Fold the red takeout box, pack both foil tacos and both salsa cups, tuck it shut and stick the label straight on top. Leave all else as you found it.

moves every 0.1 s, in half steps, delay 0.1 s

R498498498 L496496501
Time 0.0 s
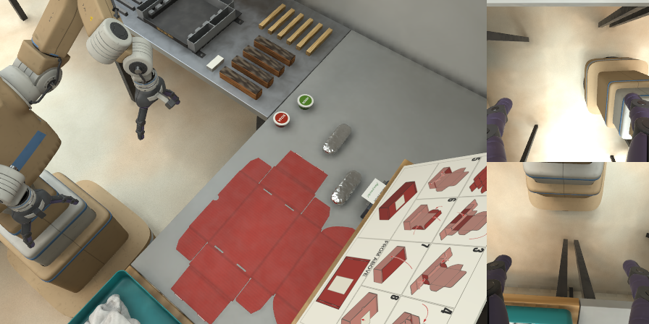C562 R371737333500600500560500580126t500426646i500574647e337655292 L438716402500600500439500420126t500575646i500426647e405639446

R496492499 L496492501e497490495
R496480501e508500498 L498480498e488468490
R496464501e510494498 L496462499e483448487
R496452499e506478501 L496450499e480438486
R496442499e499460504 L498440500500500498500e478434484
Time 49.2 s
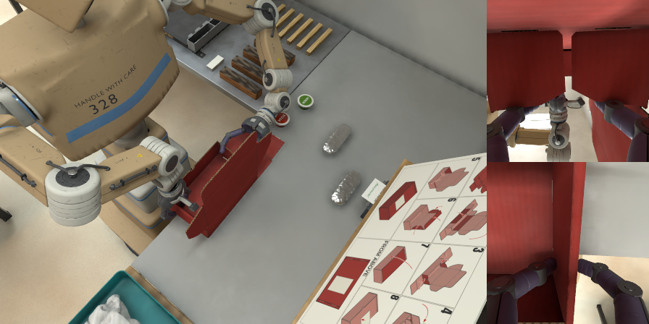C562 R448757349496600498440496420017t500481645i500514644e419658319 L490748388441511420580500440064t500540646i500459646e510703489

Rt500508498i500493499
Rt500509497i500493498
Rt500509497i500492498
Rt500509497i500491497
Rt500510497i500489496
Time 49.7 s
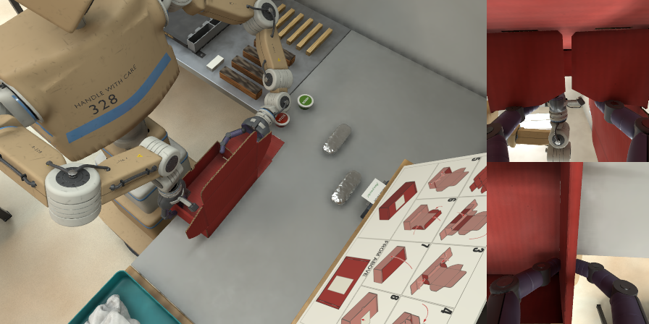C562 R448757349496600498440496420008t500486644i500510643e419658319 L490748388441511420580500440064t500540646i500459646e510703489

Rt500510497i500488496
Ri500488495
Rt500510496i500487495
Rt500513494i500483492
R498494498507500494500t500514494i500482491
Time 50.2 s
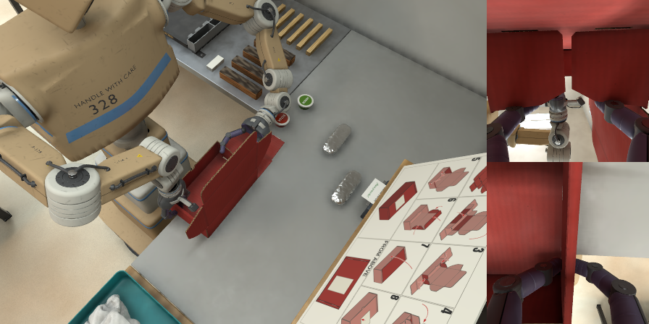C562 R448757349496600498440496420005t500487645i500509644e419658319 L490748388441511420580500440064t500540646i500459646e510703489

R497490497512500491500t500515494i500480491
R495492497512500491500t500515493i500479490
R498494498512500491500t500517492i500479489
R498496498510500492500t500519491i500478488
R498496498508500492500
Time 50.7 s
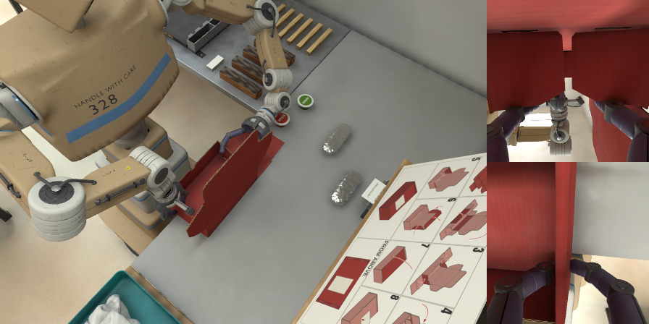C562 R448756349504600509440510421003t500488645i500507643e412659311 L490748388441511420580500440064t500540646i500459646e510703489

Rt500520490i500477487
R498496498503500497500t500521489i500476486
Ri500475486
R498496498502500500500t500522488i500474485
hold
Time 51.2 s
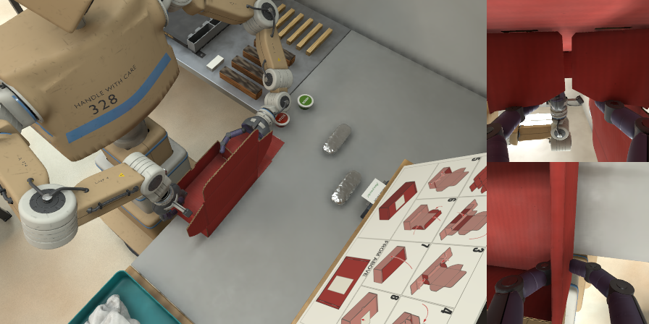C562 R448756349507599512440513421002t500488645i500507643e409659308 L490748388441511420580500440064t500540646i500459646e510703489

R498498500t500524487i500473484
R498498500502500498500t500521489i500476487
R498498498507500494500t500516492i500482492
R496500499514500489500t500513494i500487495 L497514505
R496500499518500488500t500511495i500490496 L497494507502500500500t500502500i500500501
